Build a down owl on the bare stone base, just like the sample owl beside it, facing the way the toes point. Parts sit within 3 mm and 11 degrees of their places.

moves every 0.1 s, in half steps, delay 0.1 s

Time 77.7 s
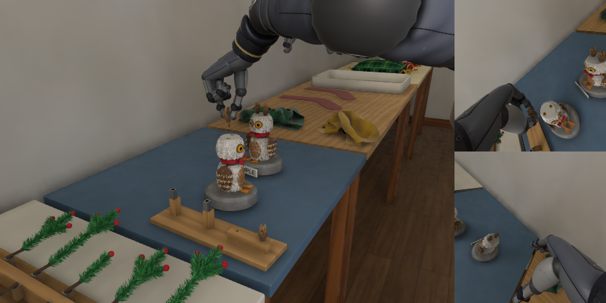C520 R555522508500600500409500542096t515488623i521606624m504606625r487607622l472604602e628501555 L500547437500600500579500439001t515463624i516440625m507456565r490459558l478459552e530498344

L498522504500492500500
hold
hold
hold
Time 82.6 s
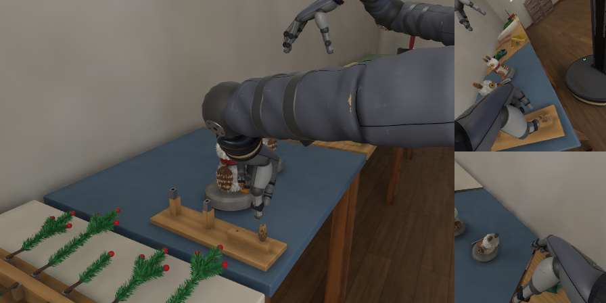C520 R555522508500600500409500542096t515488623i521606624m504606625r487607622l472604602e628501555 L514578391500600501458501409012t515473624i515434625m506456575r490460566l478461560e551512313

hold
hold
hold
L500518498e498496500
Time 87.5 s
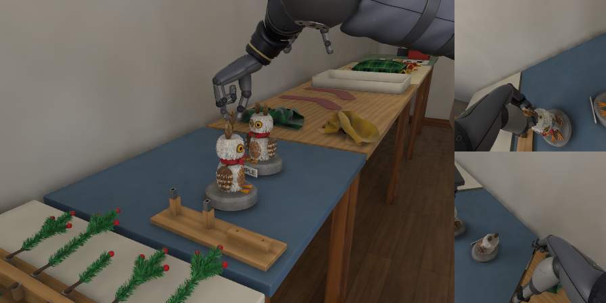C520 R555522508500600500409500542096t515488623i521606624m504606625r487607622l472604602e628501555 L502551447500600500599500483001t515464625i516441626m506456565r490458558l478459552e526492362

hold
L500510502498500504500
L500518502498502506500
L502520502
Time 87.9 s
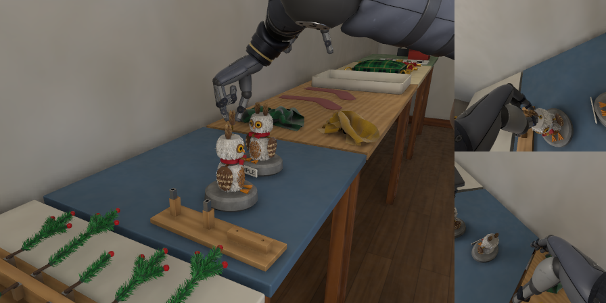C520 R555522508500600500409500542096t515488623i521606624m504606625r487607622l472604602e628501555 L502551447499600500599501484001t515464625i516441626m506456565r490458558l478459552e526492362

L502516500
L500516500
L500516500
L500512500
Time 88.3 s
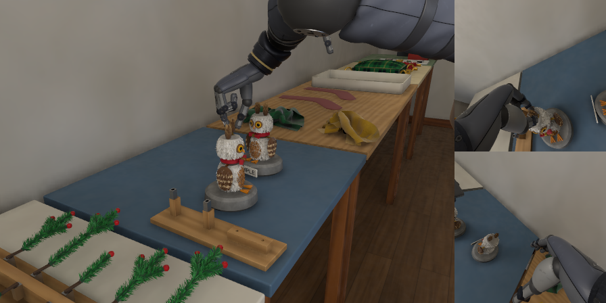C520 R555522508500600500409500542096t515488623i521606624m504606625r487607622l472604602e628501555 L502556447497600499598503483001t515464625i516441626m506456565r490458558l478459552e525494363

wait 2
Lt501494498i501506498
Lt500498499i500502499
Lt500501500i500499500
Lt500502500i500498500
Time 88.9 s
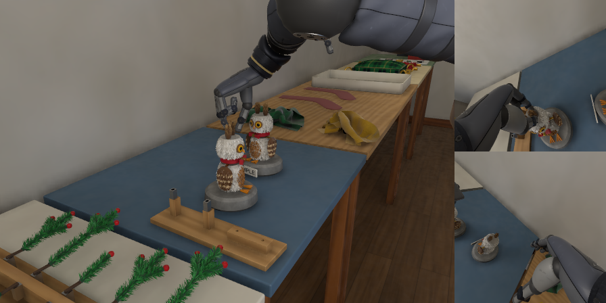C520 R555522508500600500409500542096t515488623i521606624m504606625r487607622l472604602e628501555 L502557447497600499598503483002t515465625i516441626m506456565r490458558l478459552e525495363

Lt500503500i499497500
Lt500504500i499496500
Lt500504500m500501503r500502503l500502502
Lm500502504r500503504l501502503
Lm500502505r500501506l501501506
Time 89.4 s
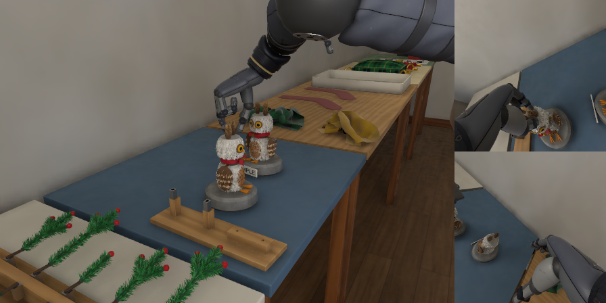C520 R555522508500600500409500542096t515488623i521606624m504606625r487607622l472604602e628501555 L502557447497600499598503483008t515469625i515436626m506456565r490458558l478460553e525495363

Lm500501504
Lr500499503
Lm500500502r500500502l500500502
Lm500500502r500500502
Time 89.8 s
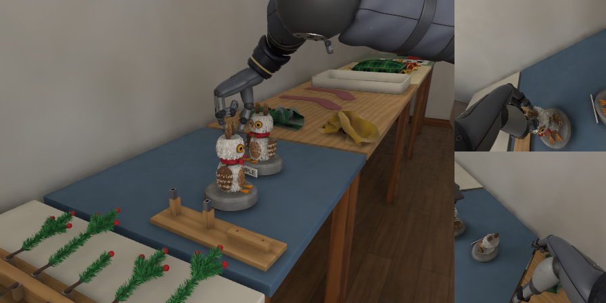C520 R555522508500600500409500542096t515488623i521606624m504606625r487607622l472604602e628501555 L502557447497600499598503483009t515471625i515435626m507458571r490460565l479461559e525495363

Lm500499502
hold
L500496500m500499501
L502480500m500499501
L502460498t500503500i500498500
L508444492500498498500t500511500i500489500e510466490
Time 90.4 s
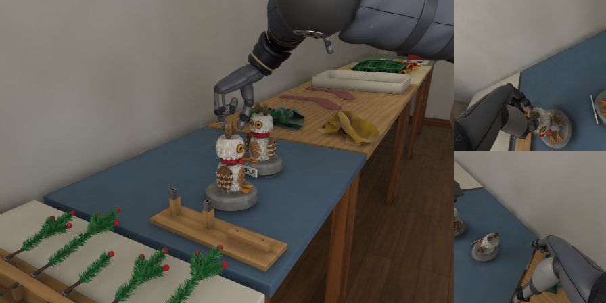C520 R555522508500600500409500542096t515488623i521606624m504606625r487607622l472604602e628501555 L502556447497600499598503483009t515471625i515435626m507457573r490460566l479461560e525494363

L517436483500500496500t500517500i500483500
L538446462500500496500
L557466441i500493499
L565484435502500498500
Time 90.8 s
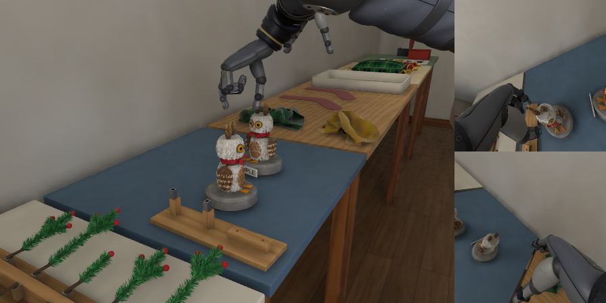C520 R555522508500600500409500542096t515488623i521606624m504606625r487607622l472604602e628501555 L508543441499600500599501483033t515486625i515419626m507457574r490460566l479461560e528488358

L563494437e521494443
L552500452e518494457
L537500466e513498471
L517502483e505502488
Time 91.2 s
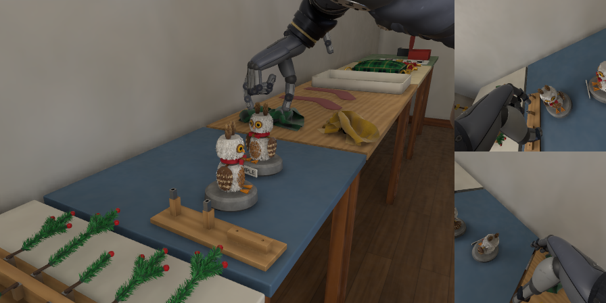C520 R555522508500600500409500542096t515488623i521606624m504606625r487607622l472604602e628501555 L519541430499600501599501483035t515488625i515419625m507457574r490460566l479461560e532487345

Le500504498
hold
L500500500
hold
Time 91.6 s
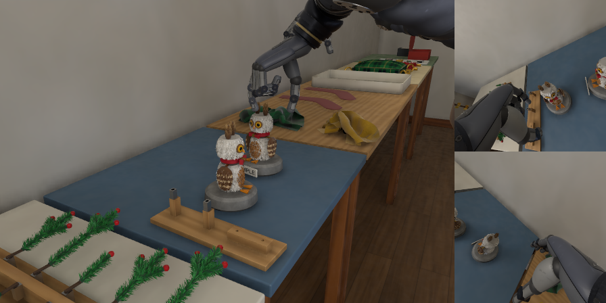C520 R555522508500600500409500542096t515488623i521606624m504606625r487607622l472604602e628501555 L522542428500600500599500483035t515488625i515418625m507457574r490460566l479461560e533488344

hold
hold
hold
hold
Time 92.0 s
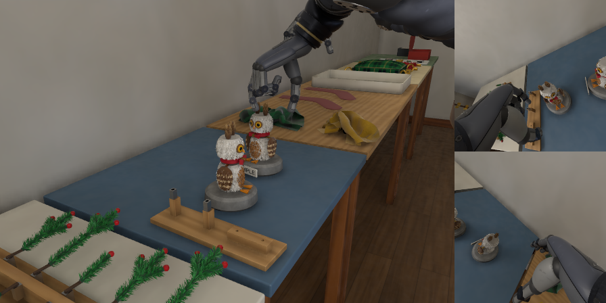C520 R555522508500600500409500542096t515488623i521606624m504606625r487607622l472604602e628501555 L522541428500600500599500483035t515488625i515418625m507457574r490460566l479461560e533488344

hold
hold
hold
hold
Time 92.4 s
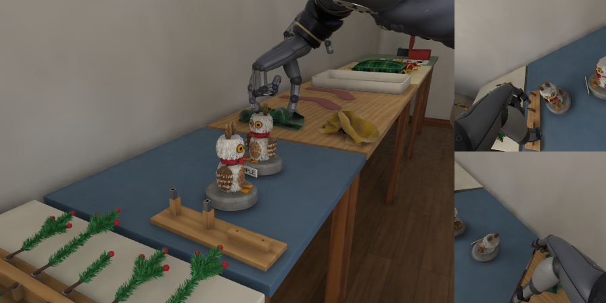C520 R555522508500600500409500542096t515488623i521606624m504606625r487607622l472604602e628501555 L522541428500600500599500483035t515488625i515418625m507457574r490460566l479461560e533488344

done
